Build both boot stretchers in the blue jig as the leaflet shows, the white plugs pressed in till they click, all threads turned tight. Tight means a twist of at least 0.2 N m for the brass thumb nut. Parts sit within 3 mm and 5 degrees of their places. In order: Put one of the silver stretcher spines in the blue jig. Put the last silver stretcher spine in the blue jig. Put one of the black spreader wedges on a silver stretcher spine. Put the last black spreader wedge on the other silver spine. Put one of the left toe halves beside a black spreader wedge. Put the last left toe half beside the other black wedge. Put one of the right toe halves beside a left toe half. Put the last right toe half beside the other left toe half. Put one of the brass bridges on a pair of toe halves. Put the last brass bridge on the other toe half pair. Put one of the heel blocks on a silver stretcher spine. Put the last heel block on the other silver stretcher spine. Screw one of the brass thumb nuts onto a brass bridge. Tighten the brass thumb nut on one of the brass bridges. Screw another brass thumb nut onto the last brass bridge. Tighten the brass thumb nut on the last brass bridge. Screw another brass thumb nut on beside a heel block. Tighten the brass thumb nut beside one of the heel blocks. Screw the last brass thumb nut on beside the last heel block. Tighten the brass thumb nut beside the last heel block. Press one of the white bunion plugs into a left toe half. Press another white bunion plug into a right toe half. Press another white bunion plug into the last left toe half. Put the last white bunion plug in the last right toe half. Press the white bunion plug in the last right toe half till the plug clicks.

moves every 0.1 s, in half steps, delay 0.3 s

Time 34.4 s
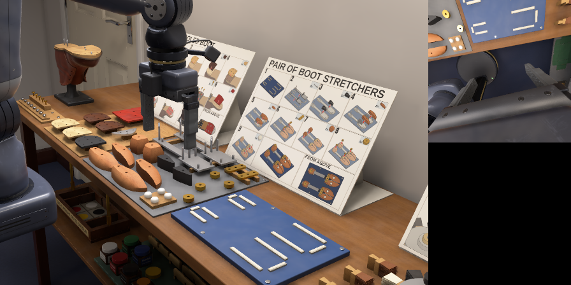C521 R482584479500600500567501426110e407503512

hold
B500495497
B498482491
R502500498 B497467485
B496460482
B496464483
B498477489
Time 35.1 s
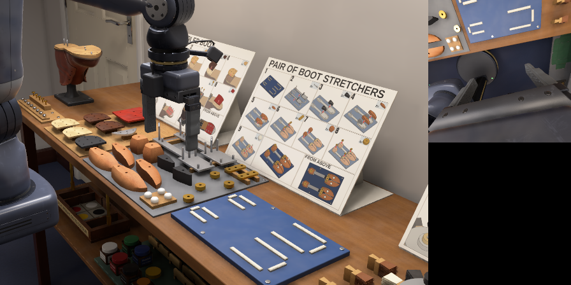C521 R486584468500600500565500424110e411503505

hold
hold
hold
hold
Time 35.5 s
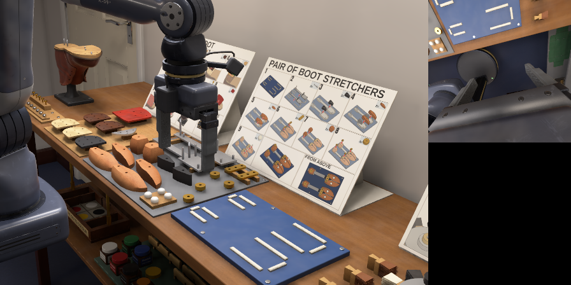C521 R490584457499600501563501422110e417503495

hold
hold
hold
R499482504
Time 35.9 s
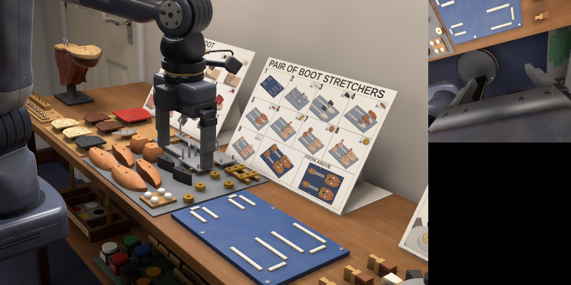C521 R490584458500600501563501422110e417503496

R498468512500498500460
R496470537500488500460
R497484565500478500460
R494504588500470500460
R494522600500466500460
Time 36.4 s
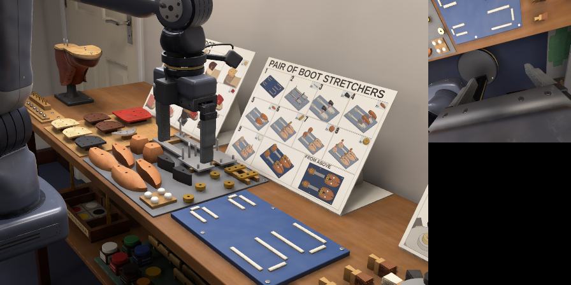C521 R489580461500600501566501425095e415502497

R493532607500464500465
R493532607502466500500
R493532607502466500500
R493532607502464500500
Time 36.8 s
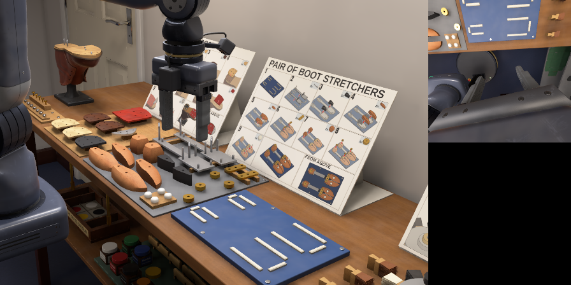C521 R489582479499600500580500440063e410500504

R493534607500464500500
R493534607500464500500
R493532607502466500500
R495532606502466500500
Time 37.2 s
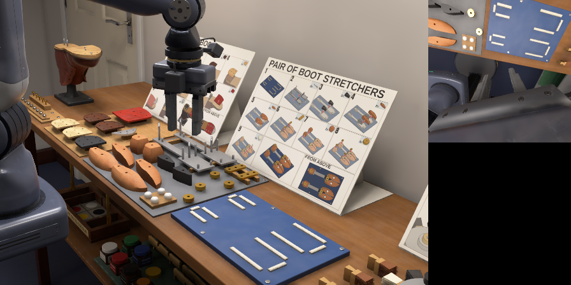C521 R487590505500600500594500466042e408500508

R495532604502466500500
R495532606502464500500
R495532606502464500500
R495532606502466500500
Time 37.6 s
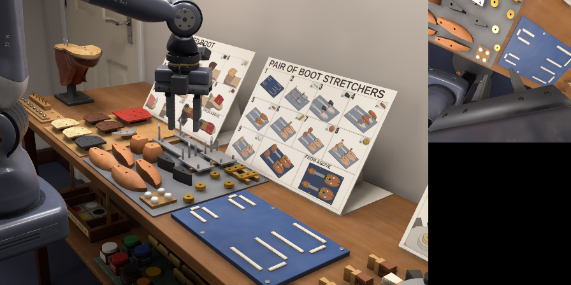C521 R486596526500600500599500488042e411501513

R495532606502466500500
R493532605502466500500
R495532606502464500500
R495532606500464500500
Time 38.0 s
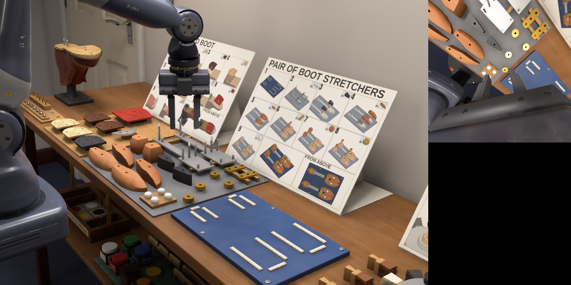C521 R485604549500600500599500515042e418503521

R495532606500464500500
R495534602502466500500
R496542586502472500500
R497552565502478500500
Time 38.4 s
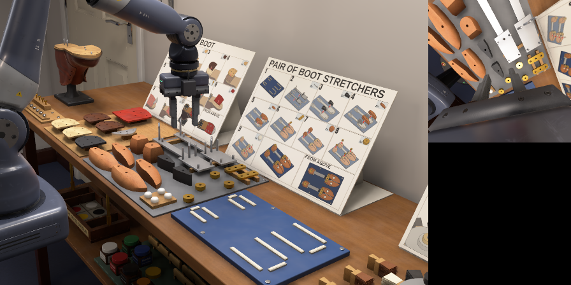C521 R483612575500600499590501544042e425508533

R498550537502486500500
R498540514
R498522500
hold
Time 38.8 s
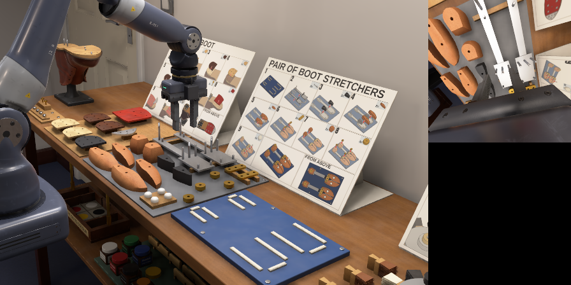C521 R483621589500600500582500558042e430515543

hold
hold
hold
hold
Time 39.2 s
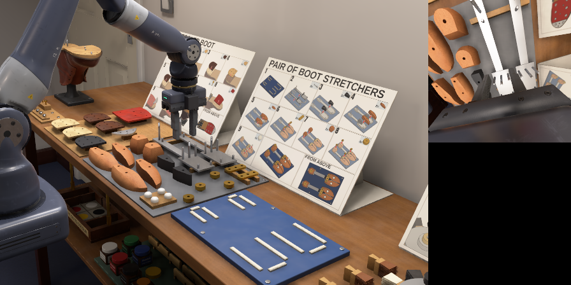C521 R482625590500600500581500558042e431516544

R500496498
hold
R500498498
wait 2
R499508496
R497518496
R496530499500502502500
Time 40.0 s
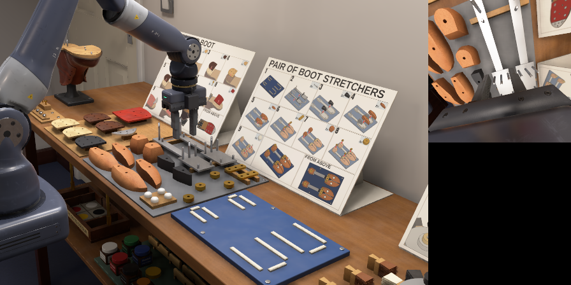C521 R482625590500600500581500558042e431516544

R496540499
R498542498
R500538498
R500530498
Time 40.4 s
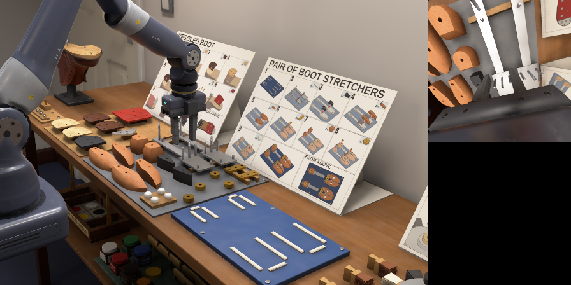C521 R482633590499600500582501558042e433518546

R500522498
R500510498
hold
hold
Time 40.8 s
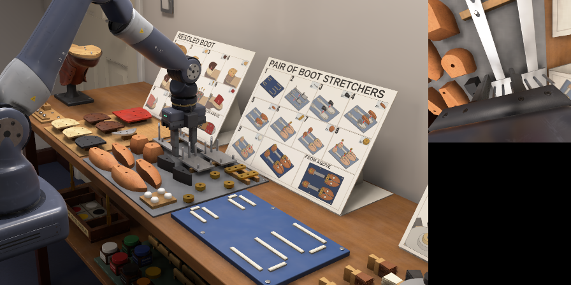C521 R482639590499600500582501558042e436521548

R500500498500500500460
R500500498500500500460
R500498498500500500463
hold
hold
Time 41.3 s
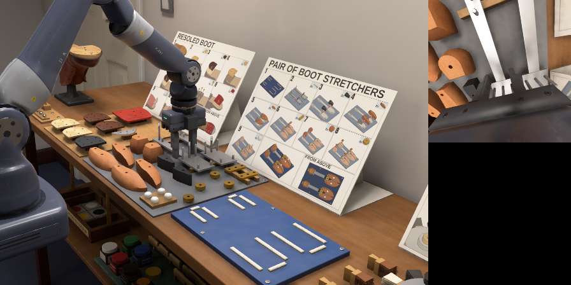C521 R482639589499600500582501558032e436521549

hold
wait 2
R500482498
R502464489
R512450460
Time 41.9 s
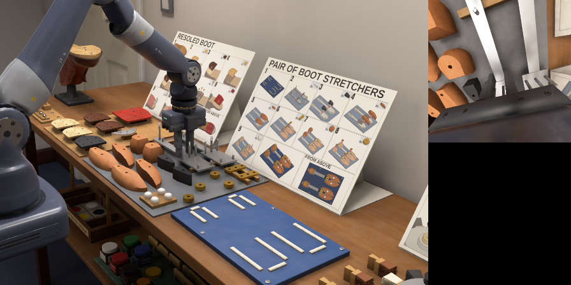C521 R482639589499600500582501558021e436521549

R520448428
R529466406
R533488395
R533500391
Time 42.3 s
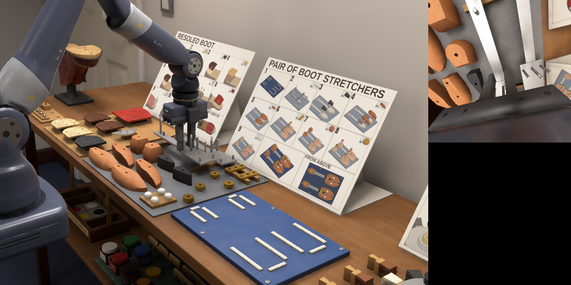C521 R484630581499600500582501558021e434516542

R533502391
R533504393
R535504393
R535504391
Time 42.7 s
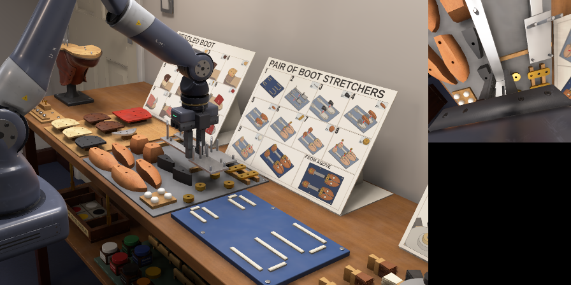C521 R492629559499600501582501558021e436513531

R535504391
R533504393
R533504393
R535502391
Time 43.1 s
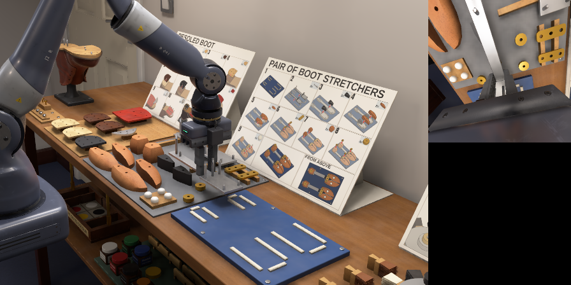C521 R499630535499600501582500558021e440513520

R535502391
R533504393
R533504395
R533508395498502500500
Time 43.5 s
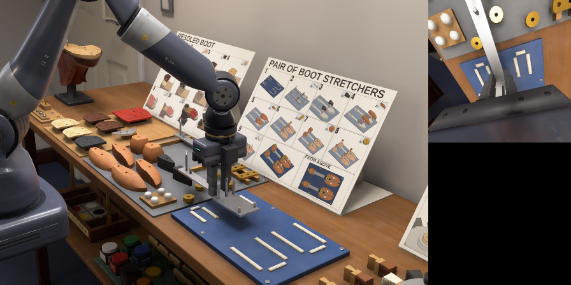C521 R507631512499600501582500558021e444515510

R531512404
R521516430
R512518460
R505512483
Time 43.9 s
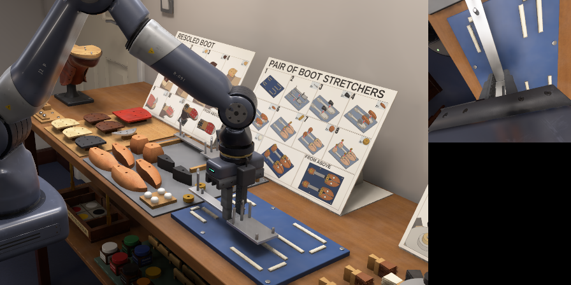C521 R514634489498600501582501557021e450520499

R501502496
hold
hold
hold
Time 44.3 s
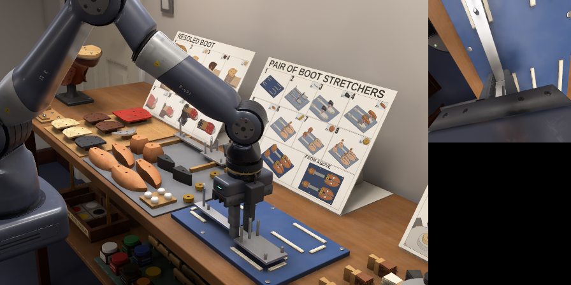C521 R516636484498600500582501557021e452523496

hold
R498498502
hold
R498498502
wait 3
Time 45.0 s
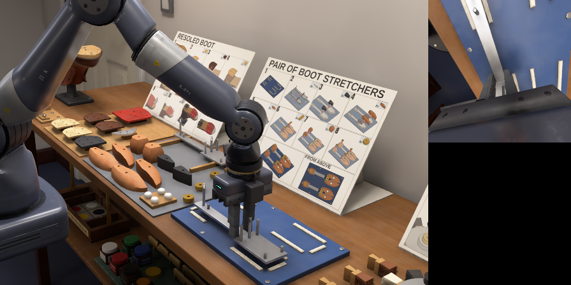C521 R515636484498600500582501557021e452523497

R496502501500498500500
R494508503
R496512503
R498512500
R498512500
R498508500
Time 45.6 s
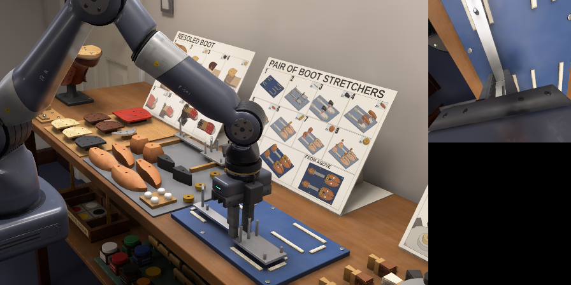C521 R515638485498600500582501558021e453523497

R498504500
hold
hold
R498500500500500500510
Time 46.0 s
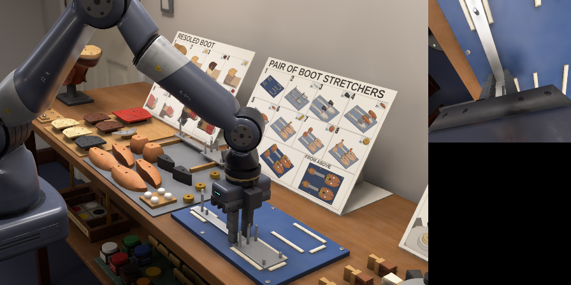C521 R515640485498600500582501558021e454524497

hold
hold
hold
hold
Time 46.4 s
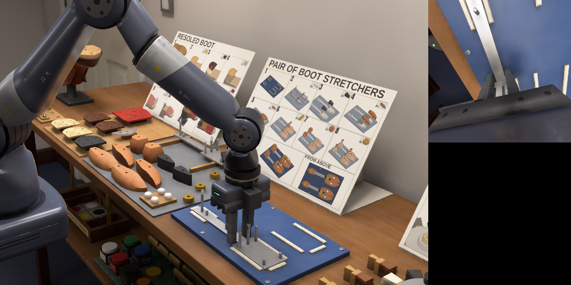C521 R515640485499600501582501558031e454524497

hold
R499486504
R496474515500500500511
R492472548
R485476580
R484480598
R483484602
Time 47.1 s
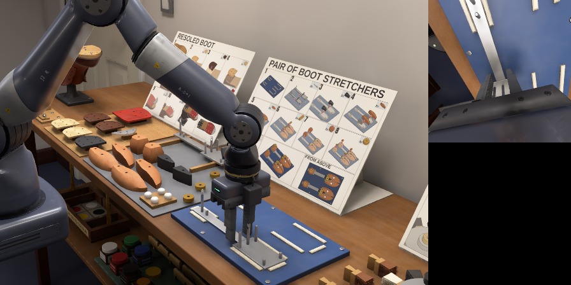C521 R514637487499600500582501558036e451522499

R481486605
R481484607
R483484604
R483486602
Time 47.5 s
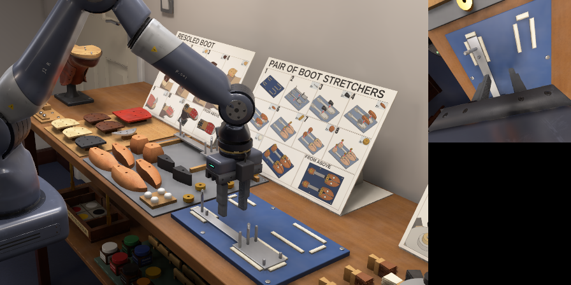C521 R511633511499600500582501558042e447518510

R483486602
R481486605
R483486602
R481484605
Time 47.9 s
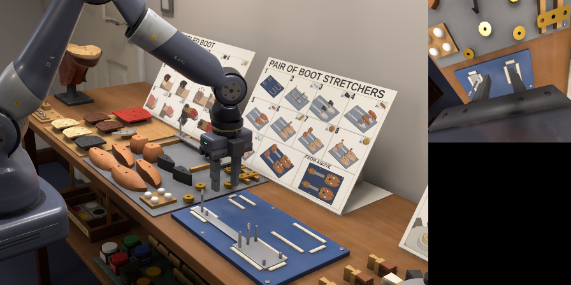C521 R507630531499600500582501558042e444516520

R483486602
R483486602
R482486600502500498500
R481484605
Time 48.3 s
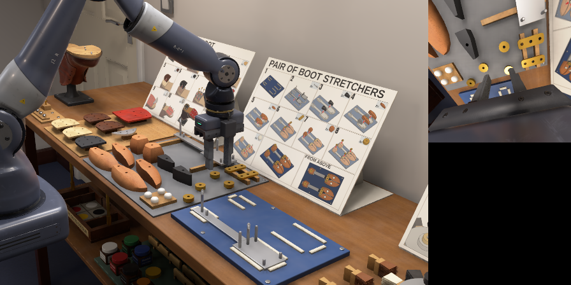C521 R503627557499600500582501558042e441517530

R483486602
R483486602
R482490600
R483498594
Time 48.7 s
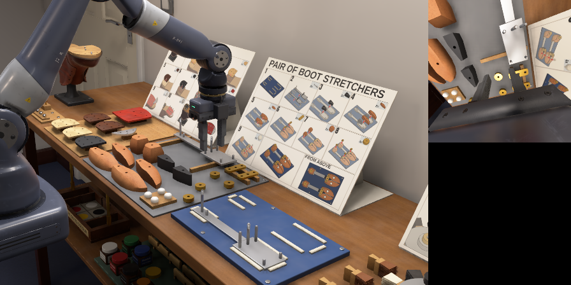C521 R500624576500600500582500558042e440519540

R488508565
R492514538
R498510514
hold
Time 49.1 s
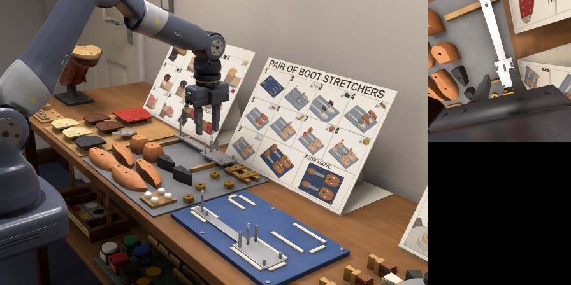C521 R496624598500600500582501558042e440524550

hold
hold
hold
hold
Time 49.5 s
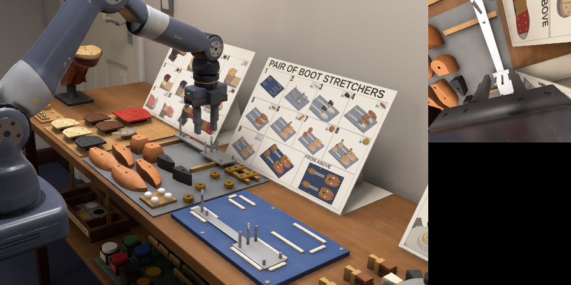C521 R496625601500600500582500558042e440525551

R499498494
hold
hold
hold
R498506498
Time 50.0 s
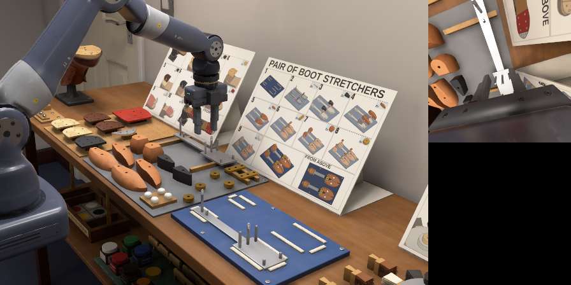C521 R496625600500600500582500558042e440525551

R498518498
R500530500
R500536500500498500500
R500540500
R500540498
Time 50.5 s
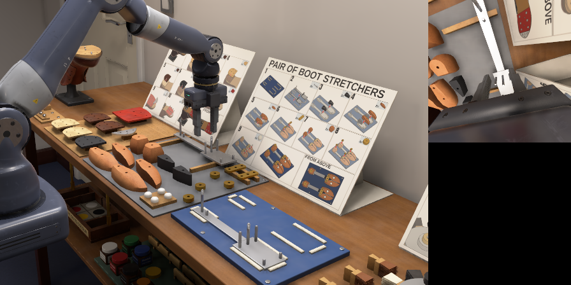C521 R496628600500600500582500558042e441527552

R500530498
R498522498
R498510498
hold
